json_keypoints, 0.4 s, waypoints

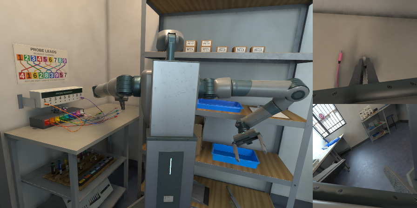R -118 -428 819, -89 31 -33, 45 66 -60, 128. L 868 358 816, 49 -6 -87, -12 -99 0, 11. Base. Camera -889 128 1235, 98 -7 -20, -6 -100 4
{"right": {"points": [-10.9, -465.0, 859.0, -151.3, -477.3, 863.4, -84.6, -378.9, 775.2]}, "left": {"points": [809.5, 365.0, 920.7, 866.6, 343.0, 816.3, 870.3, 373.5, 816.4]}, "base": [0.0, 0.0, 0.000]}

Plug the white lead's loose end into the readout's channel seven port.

{"right": {"points": [-10.7, -464.9, 859.2, -151.1, -477.2, 863.5, -84.4, -378.8, 775.2]}, "left": {"points": [799.4, 369.7, 941.1, 858.2, 353.9, 837.2, 860.0, 373.8, 837.1]}, "base": [0.0, -0.1, 0.000]}
